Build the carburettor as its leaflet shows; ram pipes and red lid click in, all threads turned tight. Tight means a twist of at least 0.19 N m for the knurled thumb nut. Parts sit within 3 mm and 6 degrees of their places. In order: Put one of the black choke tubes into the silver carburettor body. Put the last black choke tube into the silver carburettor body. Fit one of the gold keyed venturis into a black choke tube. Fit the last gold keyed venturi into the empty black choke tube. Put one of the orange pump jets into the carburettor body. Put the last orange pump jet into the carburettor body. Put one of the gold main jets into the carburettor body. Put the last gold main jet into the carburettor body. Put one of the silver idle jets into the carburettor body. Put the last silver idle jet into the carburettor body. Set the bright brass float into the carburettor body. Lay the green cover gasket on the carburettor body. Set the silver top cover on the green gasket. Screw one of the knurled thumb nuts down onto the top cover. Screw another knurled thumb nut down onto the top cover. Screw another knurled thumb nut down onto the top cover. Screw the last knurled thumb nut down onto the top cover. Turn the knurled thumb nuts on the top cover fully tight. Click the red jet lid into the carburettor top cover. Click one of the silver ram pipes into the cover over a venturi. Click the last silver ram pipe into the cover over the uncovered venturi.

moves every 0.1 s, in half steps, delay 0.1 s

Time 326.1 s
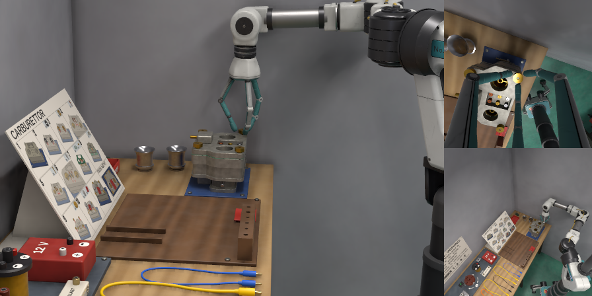C516 R518628743501600505599500484025t500481698i516509698m484510697e607547731

R501498496499410496500t500496502i504502502m497502502
R501500496501422496500t500497501
R501500496501440498500e491502501
R499500496501466498500
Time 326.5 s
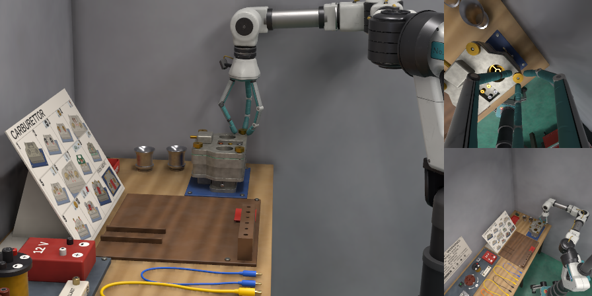C516 R518628743500600505595498532032t500477699i519511699m481511699e607546731

R501498498m499500500
R501496498500496500500
hold
hold
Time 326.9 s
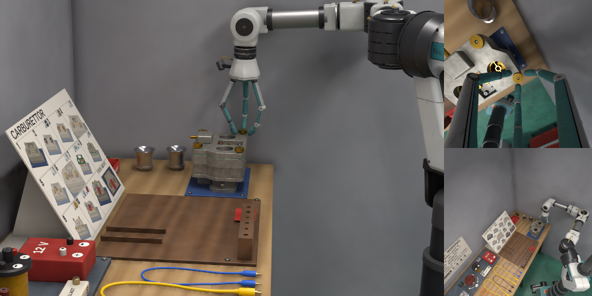C516 R518628743500600505592498538033t500477699i520511699m480511699e607547731

hold
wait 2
Rt500505500i496498500m504498500
hold
R499500497t500505500i496497500m504498500
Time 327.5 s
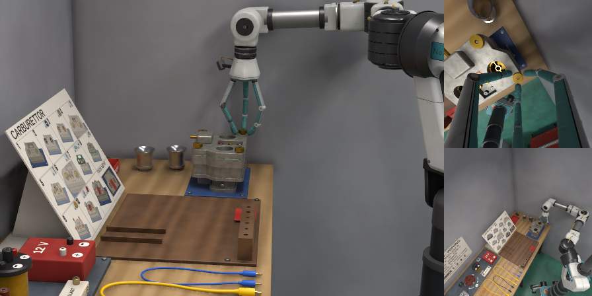C516 R518628743500600505593498538026t500481699i517510699m483510699e607547731

Rt500505500i496497500m504498500
Rt500505500i496497500m504498500
Rt500499500i496498500m500499500
R501498498i495497500m499500500
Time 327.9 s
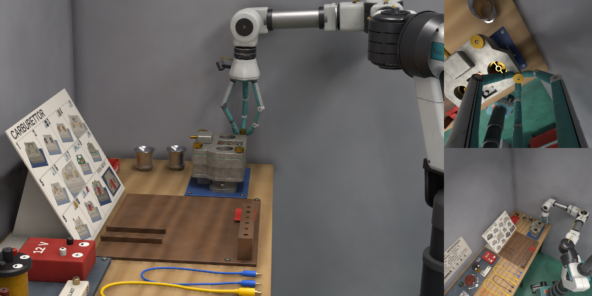C516 R518628743500600505593498538020t500484700i514508700m485508700e607547731

Ri494497500
Ri494497499
Rt500501500i493496499
Ri493496499
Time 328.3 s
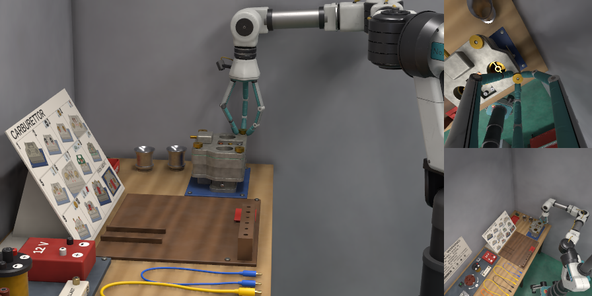C516 R518628743500600505593498538021t500481700i512507700m484509700e607547731

hold
Rt500504499i494497498m505498499
Rt500510497i486492494m513493496
Rt500516494i479488489m520489492
Rt500516494i477487488m520489491
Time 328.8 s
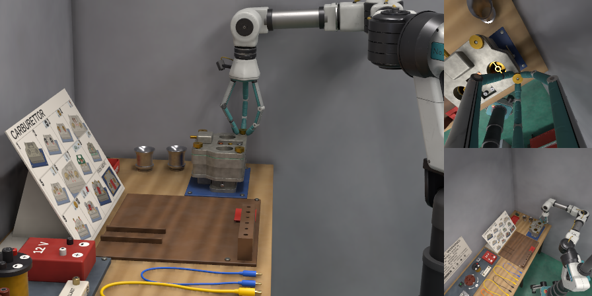C516 R518628743500600505593498538015t500485699i510506701m487507699e607547731

Rt500510497i483490492m513493495
Rt500509497i483490493
hold
Ri481489492
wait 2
Ri480489492m514494495
R499496496500504500500
R499496496499522502500
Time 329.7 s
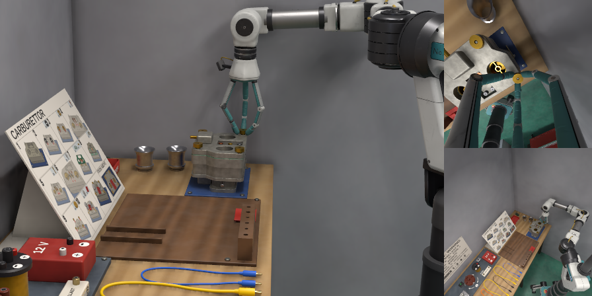C516 R518628743500600505593498538018t500484699i513507701m486508699e607547731

R499496496499544502500e493508502
R501496496499558502500t500511497i478489491m515493495
R499498496501560503500t500513496i475489489m517491493
R499498496501544503500t500514495i472490488m518488492
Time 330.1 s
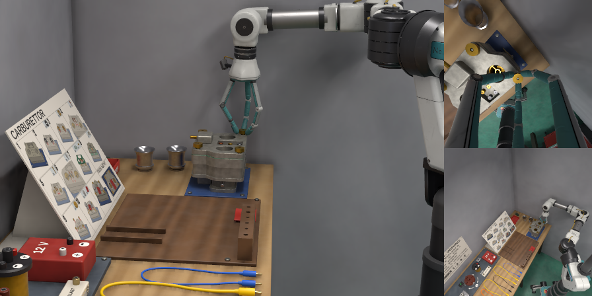C516 R518628743501600505599499513018t500484699i514504701m487510699e607547731

Rt500514495i471491488m518486492
Ri471493488m517484492
Ri470494489m516483492
Ri472495489
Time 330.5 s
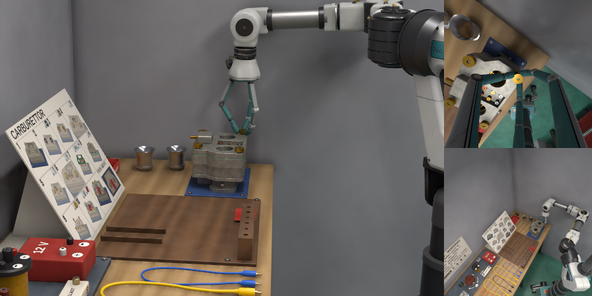C516 R518628743500600505600500499014t500486698i512502700m489510698e607547731

Ri473496490
Ri473497490m516485492
Rt500509498i481495493m512488495
R500494494t500502499i494499498m504497498
Rt500499500i501500500m500501500
R500494494t500498500i502501500m499502500
R500490494t500500499i499500500m501500500
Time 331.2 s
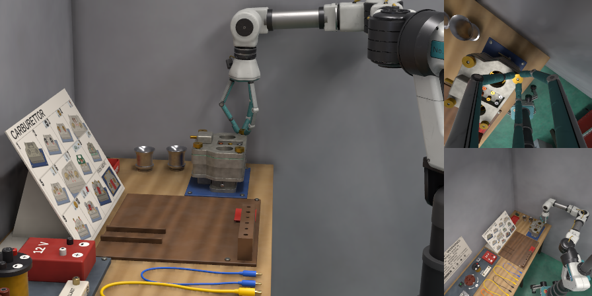C516 R518628743500600505600500498016t500486698i513503700m488510699e607547731

R499478496500500500500t500500499i499500500m499500500e491504501
R493464495500506500500t500497500i501502499m497501500e487500502
R475464493497524501500t500493501i505506498m494502500e466504505
R450472490497544501500i505508499m494501501e444504507
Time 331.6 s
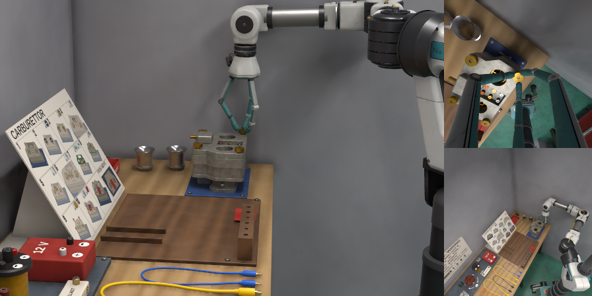C516 R517624743500600505600500497021t500483698i515504700m485511699e606546731

R423488489497566503500t500497501i504505500m497500500e416504508
R407496487497580503500t500500501m499499500e400508506
R401498485495588502500m500499500e393506501
R406498485495586502500i499500500e401510498
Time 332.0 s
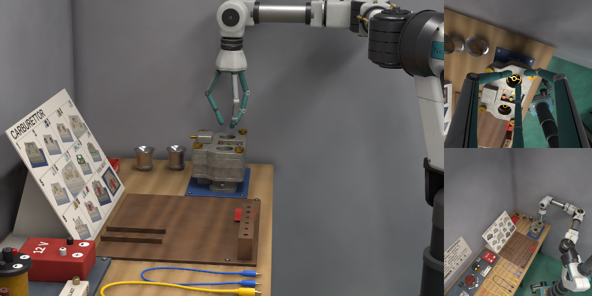C516 R504622741500600502591501458031t500478699i520511699m481511699e591547732

R424502487497570501500
R444502490499550502500
R470502493499528502500
hold
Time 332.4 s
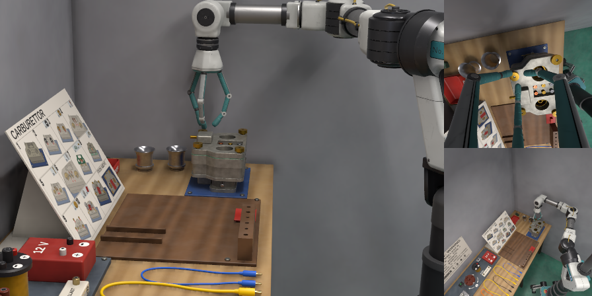C516 R491623739500600500567500426030t500478699i519511699m481511699e580548731

hold
hold
hold
hold
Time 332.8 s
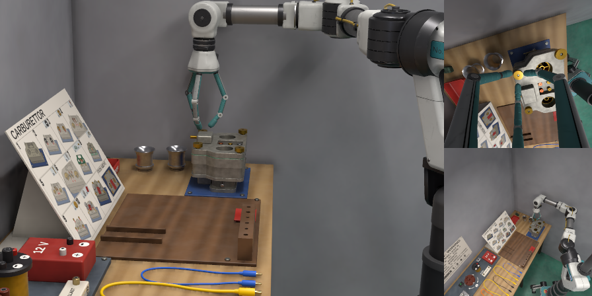C516 R490623739500600500565500424030t500478699i519511699m481511699e580548731

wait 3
R503516497
R503530497t500502500i498499500m502499500
R505530498t500505500i496498500m504498500
R503516499
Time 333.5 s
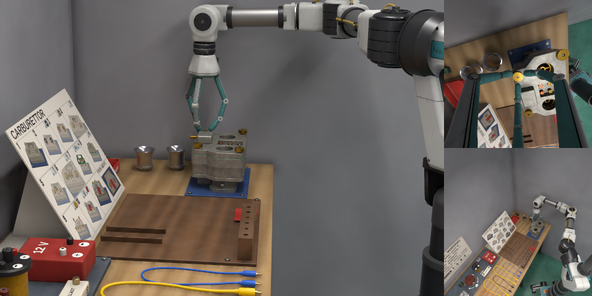C516 R490627739500600500565500424026t500481699i517510699m483510699e580548731

Rt500504500i496498500m504498500
Rt500499500i496498500m500500501
hold
Rt500504499i497498499m505497498
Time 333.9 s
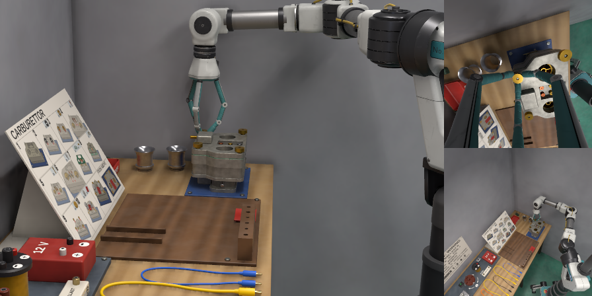C516 R490628739500600500565500424023t500482700i514508700m483510700e580548731

R501498496t500510497i491495496m512493495
Rm510494496
Rt500509497i490494496m511493496
Rt500511497i488493496m513492496
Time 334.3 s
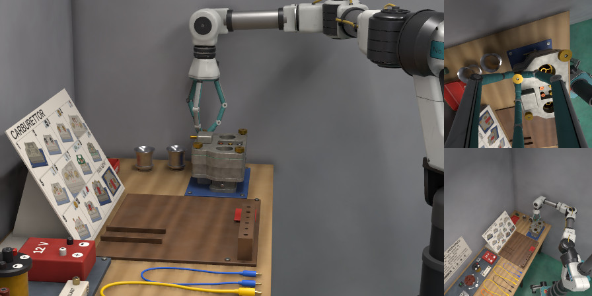C516 R490628739500600500565500424019t500484699i513507699m486509699e581548731

Ri487492495m514491495
hold
Rm513491495
hold
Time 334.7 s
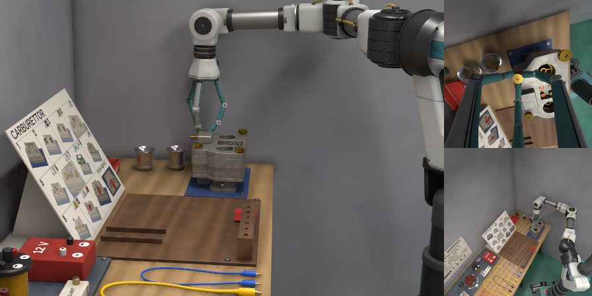C516 R490628739500600500565500424019t500484699i513507699m486509699e581548731

hold
hold
hold
hold
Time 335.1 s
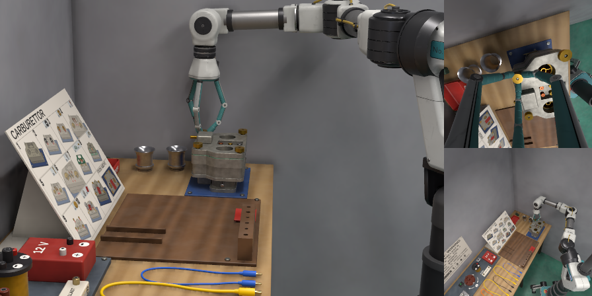C516 R490628739500600500565500424019t500484699i513507699m486509699e581548731

hold
hold
Ri486493495m512490495
hold
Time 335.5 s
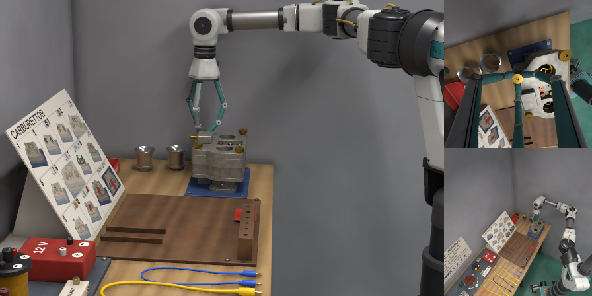C516 R490628739500600500565500424019t500484699i513507699m486509699e581548731

hold
hold
hold
hold
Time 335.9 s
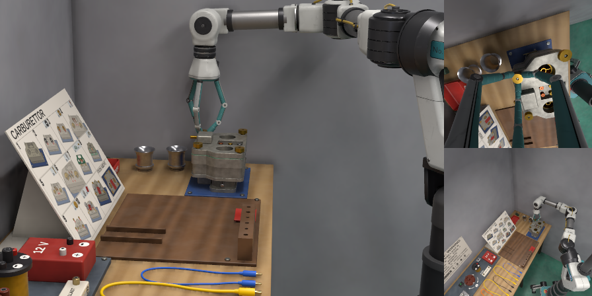C516 R490628739500600500565500424019t500484699i512507699m486509699e581548731

hold
hold
hold
hold
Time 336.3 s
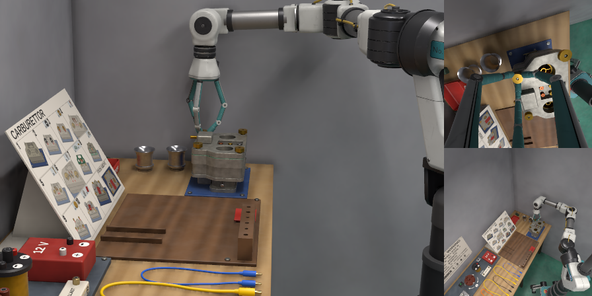C516 R490628739500600500565500424019t500484699i512507699m486509699e581548731

hold
hold
hold
hold
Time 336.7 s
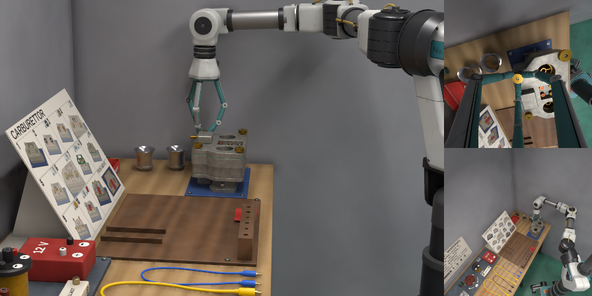C516 R490628739500600500565500424019t500484699i512508699m486509699e581548731

hold
hold
hold
hold
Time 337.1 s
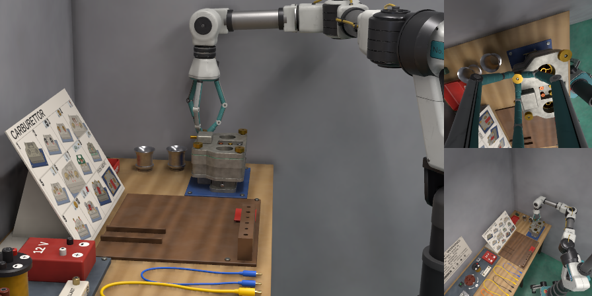C516 R490628739500600500565500424019t500484699i512508699m486509699e581548731

hold
Rt500512496i487492495
hold
hold
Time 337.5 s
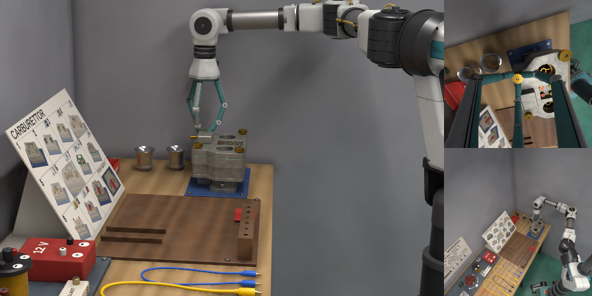C516 R490628739500600500565500424019t500484699i512507699m486509699e581548731

hold
hold
hold
hold
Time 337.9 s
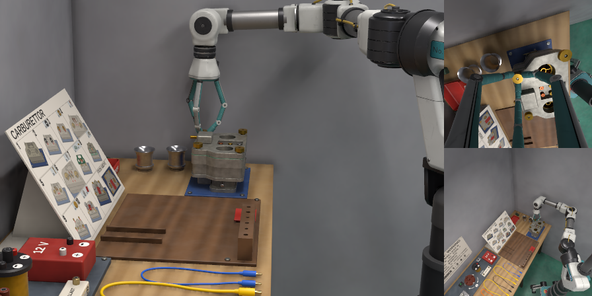C516 R490628739500600500565500424019t500484699i512507699m486509699e581548731

hold
hold
hold
hold
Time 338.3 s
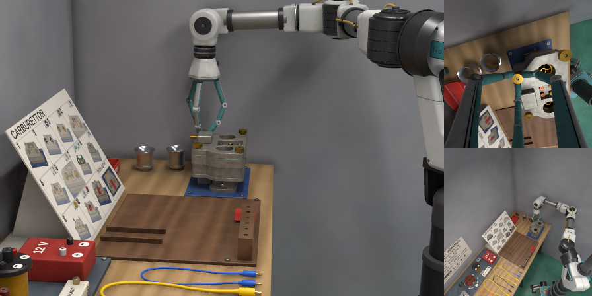C516 R490628739500600500565500424019t500484699i512507699m486509699e581548731

hold
hold
R501496496500534500500
R501496496500570500500e492508499
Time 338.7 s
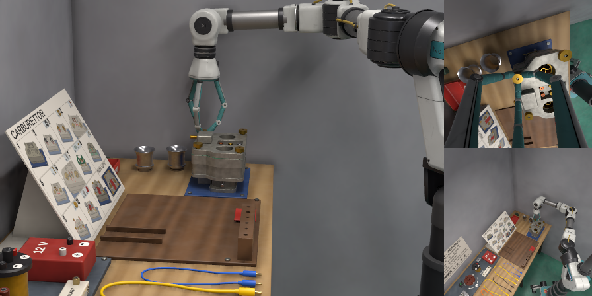C516 R490628739500600500561500421019t500484699i513507699m486509699e581548731

R501496496500594500500
R501496496500600500500
R501496496500602500500
R501496498500602500500e490500498
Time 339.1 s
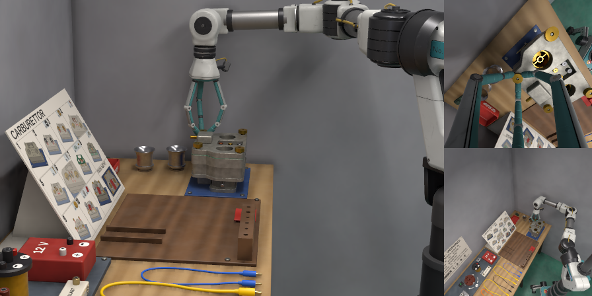C516 R490628739500600500507500400019t500484699i513507699m486509699e580548731

R501496498500602500500
R503496499500602500500e492510499
R501496496498602499500t501512496i484495494m511490495
R501496496500596500500i483497494m510488495
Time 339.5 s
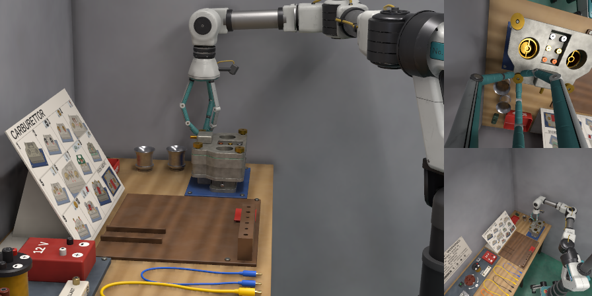C516 R490628739500600500448500415018t500485698i514503699m488511699e580548731

R501496496500566500500t501511497i482500495m509486495
R501496498500534500500t501512496i480501494m510483494
R501496498t501513495i478500493m512481493
Rt501515495i476500492m514479492
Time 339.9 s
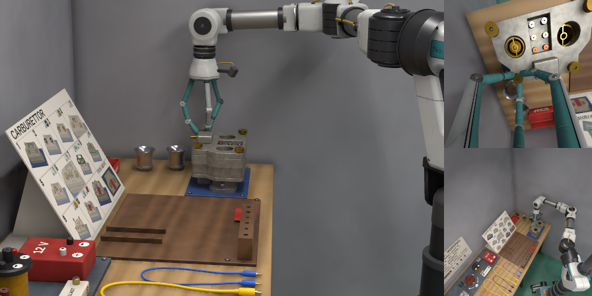C516 R490628739500600500426500433017t500486698i514503698m488511699e580548731

Rt501515495i475500492
Rt501511496i481500494m512487494
Rt500504499i494500499m504494499
R499494497t500499500i501500500m499500500
Rt500499500i501501500m499500500
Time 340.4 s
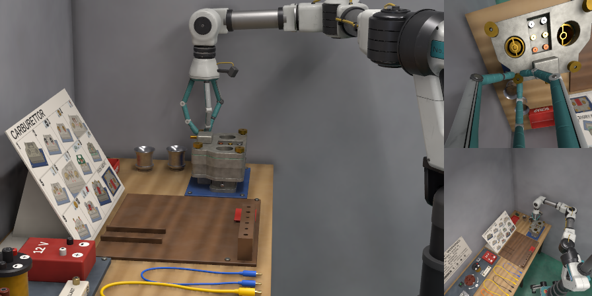C516 R490628739500600500426500433019t500485698i515503699m487512699e580548731

R501492496t500498500i501502500m498500500
R501476496t500498500i501502500m498501500
R504460495500496500500m498501500
R511454483500480500500m498501500e500498500
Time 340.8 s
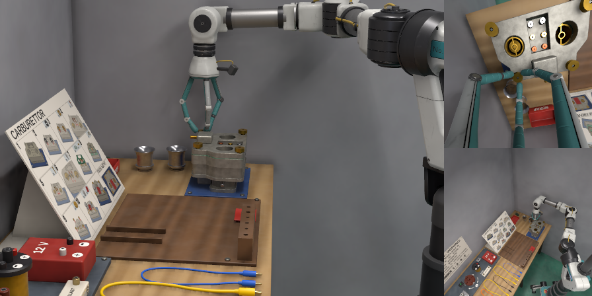C516 R490625739500600500426500433024t500482699i517505699m485513699e580547731

R520460469500460500500t500499500i502503500m498500500e515502501
R530474453500436500500t500498500i502505500m497499500e523502502
R537486441500418500500t500497501m498498500e525504503
R539494433500406500500i501503500m498498500e529500502
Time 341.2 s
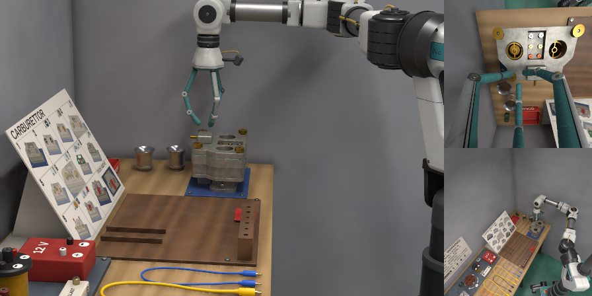C516 R494620732500600500452500412029t500480699i519509699m482512699e585547732

R541498430500402500500e527500501
R541500430500402500500e525500501
R541498430501402498500e521504501
R543500430501402498500e519506501
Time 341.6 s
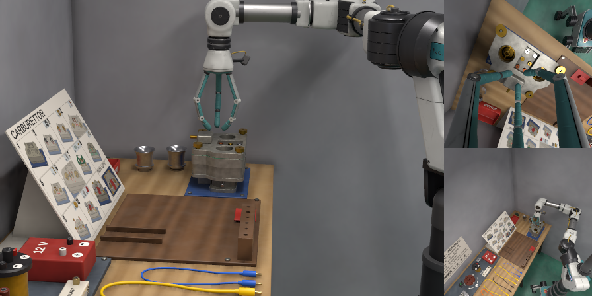C516 R501620720500600500510500400031t500478699i519510699m481511699e591547732

R543502430500402500500e523504500
R543506430498404499500e522502499
R541506430498404499500e515502499
R537506433501408498500e515504501
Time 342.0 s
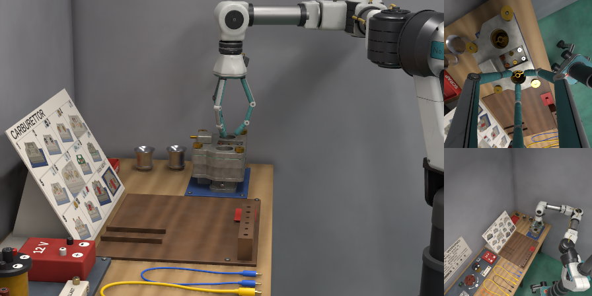C516 R509621708500600500564500423031t500478699i519510699m481511699e595547732

R535506438500414500500e509504499
R528514453500434500500
R519518466498454499500
R509516482498476499500
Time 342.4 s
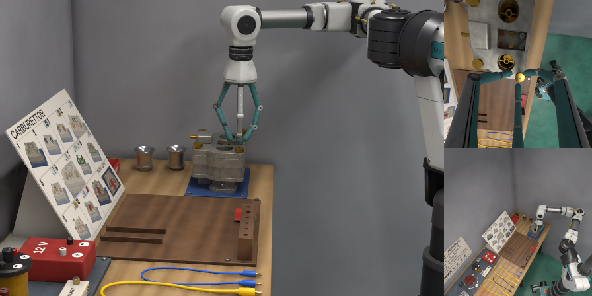C516 R514624699500600500590500457031t500478700i519510699m481511699e597547732

hold
R501500496500498500500
hold
hold
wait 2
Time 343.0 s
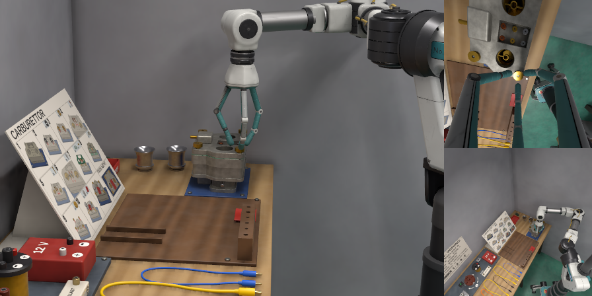C516 R514625698500600500592500461031t500478700i519510699m481511699e597547732

hold
R503510499
R503520499t500503500i498500500m502499500
R503520499t500505500i496499500m504498500
R503512499t500505500i496498500
Rt500505500i497498500m504498500
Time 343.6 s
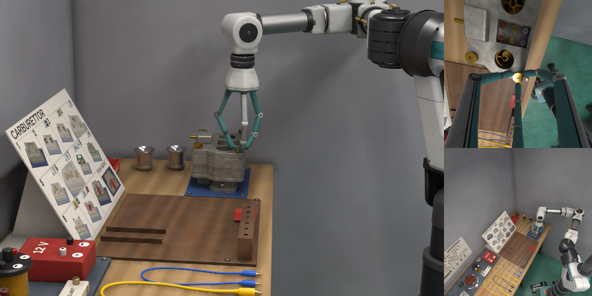C516 R514628699500600500592500461024t500482700i517510699m484509699e597547732

Rt500500499i497498500m504497500
Rt500499500i496498501m500499500
Rt500501499i501500500m501499499
Rt500509498i493496497m508496497
R499498497t500514496i487493494m515492494
Rm516492494
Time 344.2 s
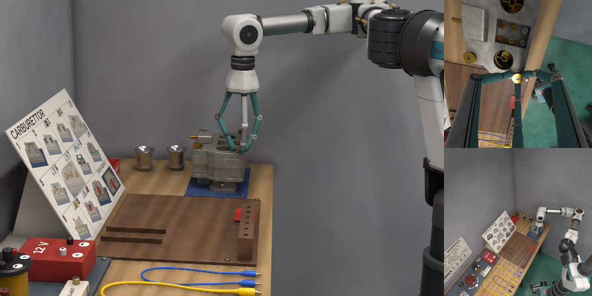C516 R514628699500600500592500461020t500483699i514508699m486508699e597547732

Ri487493495m515491494
hold
R501496496500520500500e500508500
R501496496500558500500
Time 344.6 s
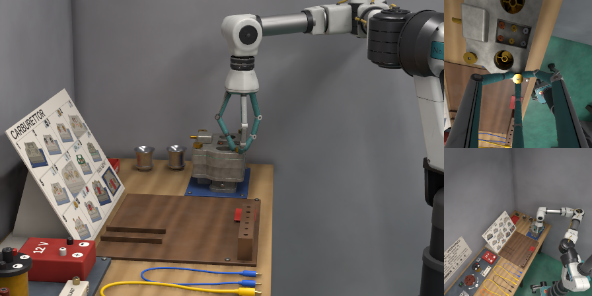C516 R514628699500600500591500459019t500484699i514508699m486508699e597547732

R501496496500592500500e500508500
R501496498500610500500
R501496498500614500500i485495495m513489495e496504501
R501496498500614500500
